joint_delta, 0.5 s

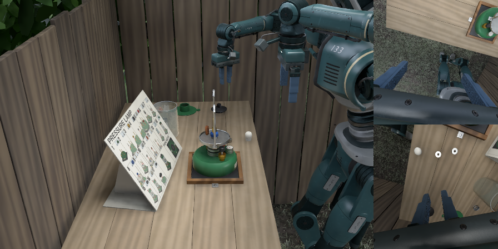R joints 94 64 -91 105 -88 92 -78, 445 -320 253, 0 0 -100, 88 48 0, 23. L joints -8 126 37 119 -46 92 -135, 314 274 448, 0 0 -100, 0 -100 0, 110. Torso joints 467. Base. Camera 557 1324 881, 3 -89 -45, -100 -2 -4

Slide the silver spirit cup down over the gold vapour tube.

R500500500499500500500500 L500501500500501500500500 B493441558
